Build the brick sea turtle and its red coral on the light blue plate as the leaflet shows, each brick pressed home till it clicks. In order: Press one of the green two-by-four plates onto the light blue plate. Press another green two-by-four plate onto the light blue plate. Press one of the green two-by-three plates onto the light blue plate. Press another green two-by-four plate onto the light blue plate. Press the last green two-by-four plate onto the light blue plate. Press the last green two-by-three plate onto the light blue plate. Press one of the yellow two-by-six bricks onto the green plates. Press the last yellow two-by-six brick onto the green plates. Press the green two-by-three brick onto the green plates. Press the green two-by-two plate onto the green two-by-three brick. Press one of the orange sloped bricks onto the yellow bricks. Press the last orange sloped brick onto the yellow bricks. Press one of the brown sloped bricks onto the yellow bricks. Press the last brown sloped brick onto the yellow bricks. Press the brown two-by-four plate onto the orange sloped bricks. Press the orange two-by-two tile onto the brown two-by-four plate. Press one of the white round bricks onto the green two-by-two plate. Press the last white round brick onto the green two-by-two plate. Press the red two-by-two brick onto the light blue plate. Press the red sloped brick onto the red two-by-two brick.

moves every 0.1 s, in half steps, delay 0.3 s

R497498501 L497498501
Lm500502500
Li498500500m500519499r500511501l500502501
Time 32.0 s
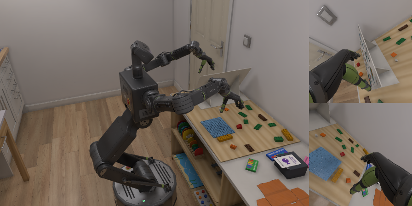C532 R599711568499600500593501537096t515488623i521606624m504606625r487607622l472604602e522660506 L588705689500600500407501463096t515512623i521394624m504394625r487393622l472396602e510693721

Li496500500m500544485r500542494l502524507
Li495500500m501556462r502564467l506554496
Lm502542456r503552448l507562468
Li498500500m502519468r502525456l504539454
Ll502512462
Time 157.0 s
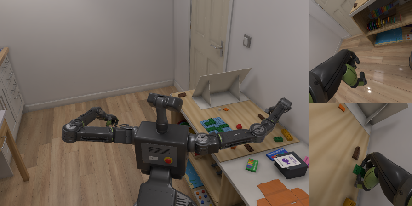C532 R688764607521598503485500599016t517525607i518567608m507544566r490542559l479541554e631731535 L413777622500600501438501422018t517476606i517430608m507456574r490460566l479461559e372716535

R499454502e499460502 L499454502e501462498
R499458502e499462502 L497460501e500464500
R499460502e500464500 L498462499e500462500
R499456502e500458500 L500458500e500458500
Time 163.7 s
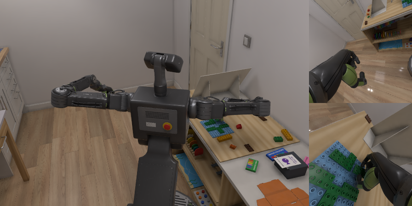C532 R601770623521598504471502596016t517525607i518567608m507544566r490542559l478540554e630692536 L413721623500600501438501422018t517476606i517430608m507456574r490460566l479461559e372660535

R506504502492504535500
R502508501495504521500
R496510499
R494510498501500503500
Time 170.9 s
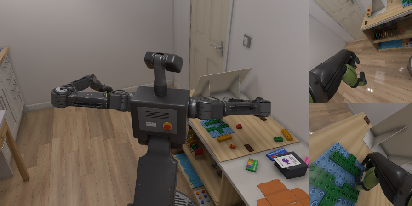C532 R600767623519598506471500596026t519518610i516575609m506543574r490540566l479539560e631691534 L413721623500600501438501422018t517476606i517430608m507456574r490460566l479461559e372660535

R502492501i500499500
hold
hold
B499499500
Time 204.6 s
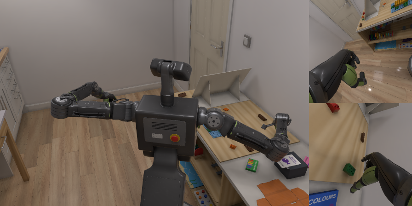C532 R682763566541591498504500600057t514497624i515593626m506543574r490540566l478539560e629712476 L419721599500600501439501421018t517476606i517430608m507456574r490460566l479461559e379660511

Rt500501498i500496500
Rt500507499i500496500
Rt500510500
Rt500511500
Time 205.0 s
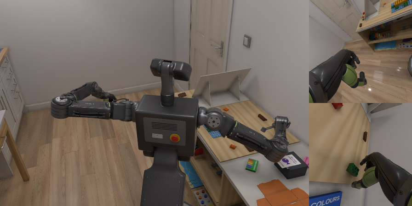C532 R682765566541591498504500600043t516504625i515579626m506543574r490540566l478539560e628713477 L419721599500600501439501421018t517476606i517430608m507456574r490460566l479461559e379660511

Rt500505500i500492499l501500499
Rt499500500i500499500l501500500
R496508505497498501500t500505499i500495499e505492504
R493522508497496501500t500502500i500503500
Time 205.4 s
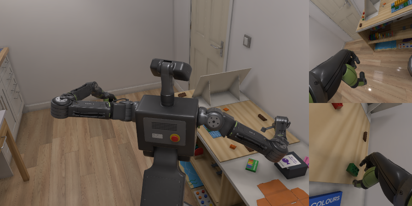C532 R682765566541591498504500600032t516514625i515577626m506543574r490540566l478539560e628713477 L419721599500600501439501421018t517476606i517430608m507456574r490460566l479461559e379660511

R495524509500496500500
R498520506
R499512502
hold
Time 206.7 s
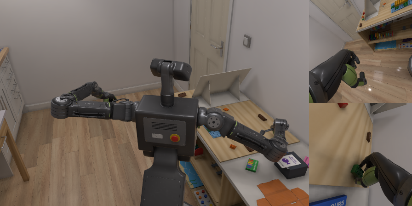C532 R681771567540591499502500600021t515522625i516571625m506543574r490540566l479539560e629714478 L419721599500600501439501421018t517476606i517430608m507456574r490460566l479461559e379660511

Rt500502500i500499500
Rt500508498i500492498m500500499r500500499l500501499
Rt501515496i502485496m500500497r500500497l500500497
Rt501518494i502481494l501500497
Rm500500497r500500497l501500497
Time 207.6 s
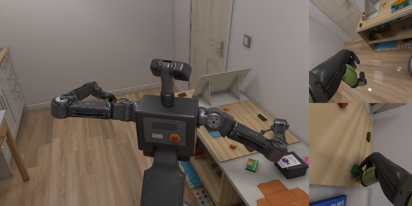C532 R681771567540591499502500600014t515526624i515567625m506544570r490540562l479539556e629714478 L419721599500600501439501421018t517476606i517430608m507456574r490460566l479461559e379660511

R490452505500494500500
R469430510500484500500t501519495m500500497r500501498l500501498
R431438521500462500500
R402462527498444499500
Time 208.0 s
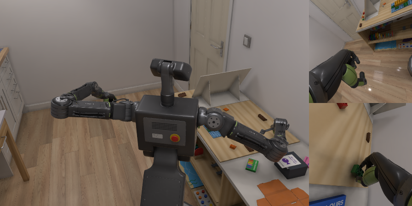C532 R680766567540592500500500600014t515526624i515567625m506544567r491540558l479540553e629712477 L420721599500600501439501421018t517476606i517430608m507456574r490460566l479461559e379660511

R391480532500434500500m500501498r499501499l500501499
R391494532499428502500
R394502531499424502500
R400500533499424502500r500501499l500501499
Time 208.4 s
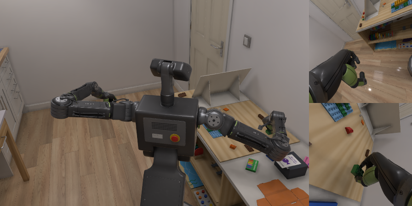C532 R662757573539591514464500593014t515526624i515567625m506544564r490541557l479541552e629708474 L419721599500600501439501421018t517476606i517430608m507456574r490460566l479461559e379660511

R402500532499424502500
R403500530501424503500
R402502532501424503500
R399502535501424503500
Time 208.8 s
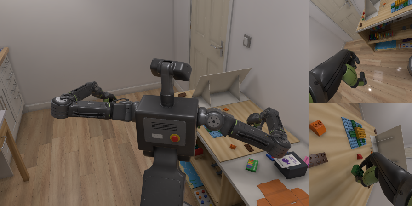C532 R639757580525591532420501560015t515526624i515567625m506545563r490542556l478542551e632707480 L419721599500600501439501421018t517476606i517430608m507456574r490460566l479461559e379660511

R392500537499426502500
R392500537499430502500
R400498533499440502500
R416504528499454502500
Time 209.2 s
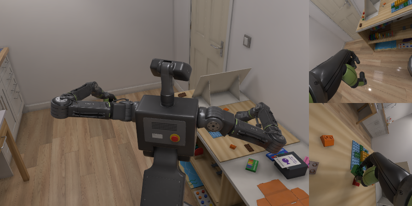C532 R617757587503591541400499509015t515526624i515567625m506545563r490542556l478542551e632715495 L419721599500600501438501421018t517476606i517430608m507456574r490460566l479461559e379660511

R447514518500472500500
R474518508500486500500
R491512501
hold
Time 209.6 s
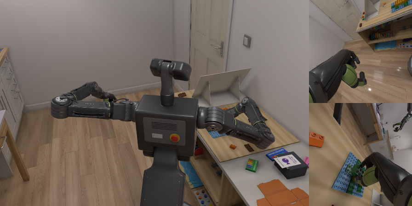C532 R599758593489591539403499474015t515526624i515567625m506545563r490542556l478542551e627723511 L419721599500600501439501421018t517476606i517430608m507456574r490460566l479461559e379660511

R503500499499500502500
hold
hold
hold
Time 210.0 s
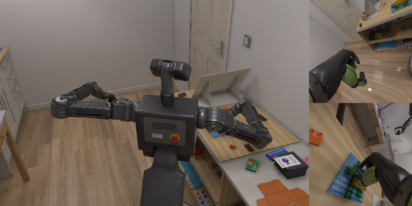C532 R598760593487591539404499472015t515526624i515567625m506545563r490542556l478542551e626724511 L419721599500600501439501421018t517476606i517430608m507456574r490460566l479461559e379660511

R500498500
R503498499
hold
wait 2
R503514497501498498500
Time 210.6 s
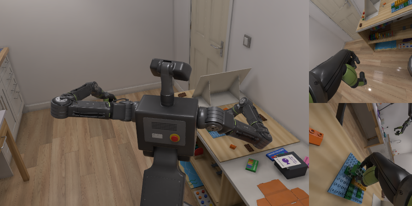C532 R598760593487591539404498472015t515526624i515567625m506545563r490542556l478542551e626723511 L419721599500600501439501421018t517476606i517430608m507456574r490460566l479461559e379660511

R508528494499494497500
R505526498
R501518503
R499512504
R499508502
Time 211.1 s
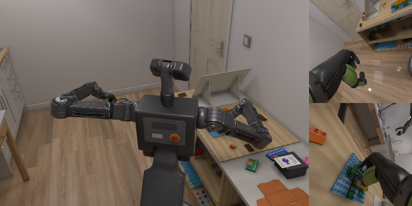C532 R599764592487592538405499470015t515526624i515567625m506545563r490542556l478542551e626724512 L419721599500600501439501421018t517476606i517430608m507456574r490460566l479461559e379660511

hold
hold
hold
hold
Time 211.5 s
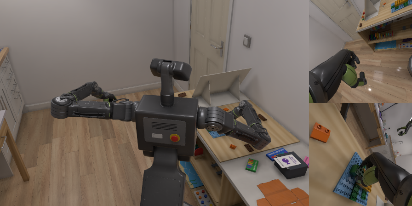C532 R599766593487592538405499469015t515526624i515567625m506545563r490542556l478542551e625725512 L419721599500600501439501421018t517476606i517430608m507456574r490460566l479461559e379660511

hold
R499498502
R499496502
R499498504
R499500504501502498500
R497502501
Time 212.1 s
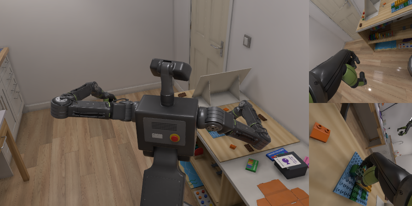C532 R599766593487592538405499469015t515526624i515567625m506545563r490542556l478542551e625725512 L419721599500600501439501421018t517476606i517430608m507456574r490460566l479461559e379660511

R500502500500500500500
hold
hold
hold
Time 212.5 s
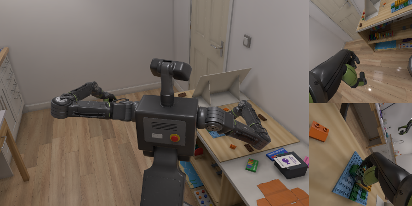C532 R598766593488592538405500470015t515527624i515567625m506545563r490542556l478542551e625725512 L419721599500600501439501421018t517476606i517430608m507456574r490460566l479461559e379660511

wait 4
Rt500509498i502490498
R500498500t501500500i500499500
R500492500t500498500i500502500
R500486500498500499500t500496500i500504500
R501476504486500497500t500495500i500506500m500499503r500499502l500499501
R498470506471500492500t500495500m500500506r500497503l501497503
R497480508465500490500t500497500i500502500m500500506r500499506l500499504
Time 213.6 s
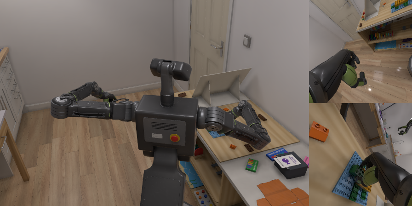C532 R598766593488592538405500470018t515524624i515569625m506545563r490542556l478542551e625725513 L419721599500600501439501421018t517476606i517430608m507456574r490460566l479461559e379660511

R497492508464500488500t500499500m500500506r500499504l501498504
R498498506464500488500m500500505r500500503l501499506
R498498506468500489500m500499504r500500502e487484555
R499498504479500493500m500500502r500500502l500500503
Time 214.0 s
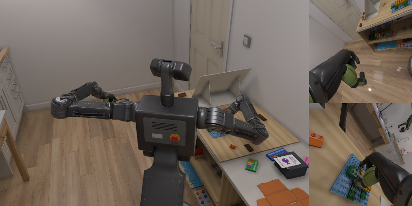C532 R598761594494598519405499470025t515520624i515574625m506544569r490540560l478540554e624723525 L419721599500600501439501421018t517476606i517430608m507456574r490460566l479461559e379660511

Rm500500502r500500502
Rr500500502l500500501
Rr500500502
Rt500506500i500494500r500500502
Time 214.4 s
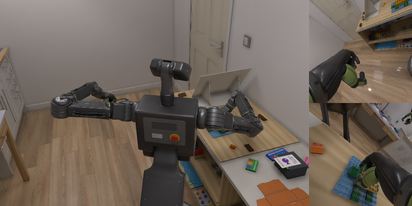C532 R598761594500600499405500470024t515520624i515574625m506543573r490540563l479539559e622720533 L419721599500600501438501421018t517476606i517430608m507456574r490460566l479461559e379661511

Rt500512500i500488500
R501498498501502503500t500512500i501488500
Rt501504499i501496499
R501500498500500500500t502515495i503485495m500500498r500501498l500501498
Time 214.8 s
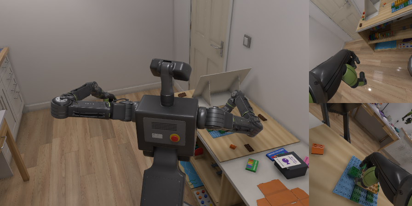C532 R598761594500600500405500470020t515522624i515571625m506544574r490540566l479539560e622720532 L419721599500600501439501421018t517476606i517430608m507456574r490460566l479461559e379661511

Rt500502499i500496499m499500500r500501500l500500499
R500498500t501515495i502484495m500500498r500500498l500500498
Rt502522490i504478489m500500497r500500497l501500497
Rt499496502i499505502m500500501r500500501l500500501
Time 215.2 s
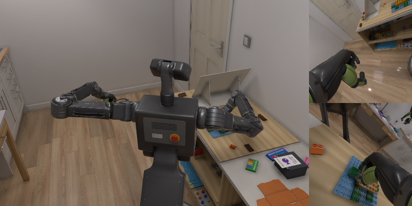C532 R598761594500600500404500471000t516536622i517557623m506544573r490540565l479539559e622721532 L419721599500600501439501421018t517476606i517430608m507456574r490460566l479461559e379661511

R501504498t500493503i499507503m500499500r500500501l500500501
R501512498t499491503i498511504m500500503r500500503l500500503
R501518498t500496502i499505502m500500501
R502522501i499504501
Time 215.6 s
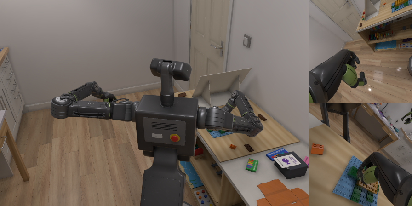C532 R598761594500600500404500471000t515539622i517553623m506544573r490540564l479539558e622721532 L419721599500600501439501421018t517476606i517430608m507456574r490460566l479461559e379661511

R502522501
R504524501i499503501
R504526501
Rt500502500i499504502
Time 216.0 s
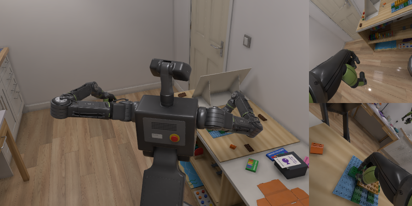C532 R598763594499600500404499470003t515533625i516558625m506544574r490540566l479539560e621721532 L419721599500600502439501421018t517476606i517430608m507456574r490460566l479461559e379660511

hold
R504528501t500503499i499505502
hold
Rt500503499i499506502
hold
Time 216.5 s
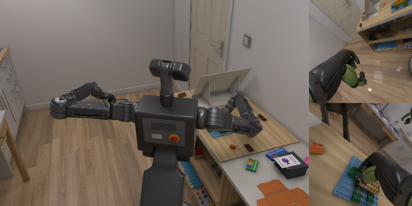C532 R598763594499600500404499470003t515533624i516558625m506544574r490540566l479539560e621721532 L419721599500600502439501421018t517476606i517430608m507456574r490460566l479461559e379660511

R504532501t500503499i499507502
R504534501i498507502
R504536499t499504499
Ri498508502
R504538501
Ri498509502
Rt500504500
Ri498509502
Ri498510502
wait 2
Rt500503499
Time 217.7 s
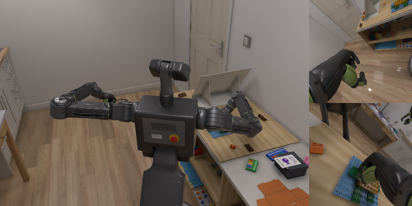C532 R598763594498600500405498470002t515534625i516559625m506544574r490540566l479539560e621721532 L419721599500600502438501421018t517476606i517430608m507456574r490460566l479461559e379660511

hold
Ri498510503
R502540501t501503499
hold
R502542501
Ri498511502
R502544501i498512502
Rt500502499
hold
R502546501i497513502
hold
R503502503500500500500
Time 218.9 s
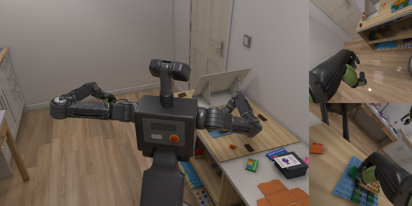C532 R598763594498600500405498470003t515534624i516558625m506544574r490540566l479539560e621721533 L419721598500600502439501421018t517476606i517430608m507456574r490460566l479461559e379660511

R503502503499500497500
Ri499502500
Rt500499500i501493499
Rt500499501i501491499
Ri501491499
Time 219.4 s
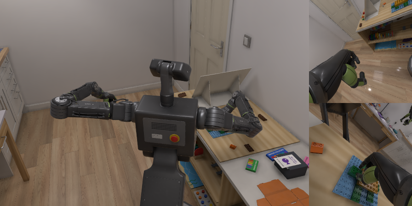C532 R599763595498600499405498470007t515535624i514570627m506544574r490540566l479539560e621721533 L420721600500600501438501421018t517476606i517430608m507456574r490460566l479461559e379661511

R501500498t500498500i501493498
Rt501503499i502491497m500500499r500500499l500500499
R503504497t501505498i501491497m500500497r500500497l500500497
Rt501507498i501492498l501500497
